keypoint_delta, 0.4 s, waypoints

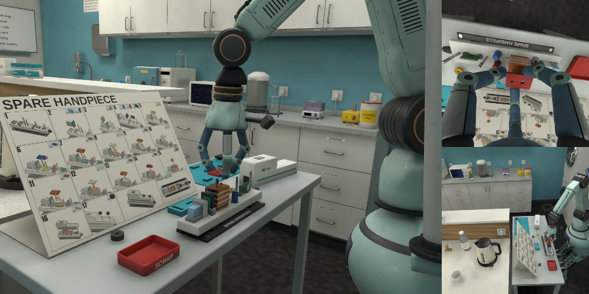R 14 209 719, -1 100 2, -82 0 -57, 33, tips 0 -24 146, 21 10 145, -23 12 146. Base. Camera 327, 1 22 98, 100 -4 0

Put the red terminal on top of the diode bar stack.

R501504499485501491510500509t500502499i494499498m507497498
